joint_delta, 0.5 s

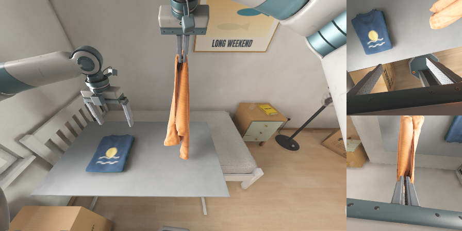R joints 119 13 -78 94 84 -101 80, 633 21 757, 57 0 -82, 0 100 0, 5. L joints 105 58 -88 122 104 -98 65, 489 300 521, 0 0 -100, 0 -100 0, 128. Torso joints 886. Base. Camera 141 10 880, 76 7 -65, 9 -100 0

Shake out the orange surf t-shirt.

R495502497509496504506498 L494502496503493506500500 T541
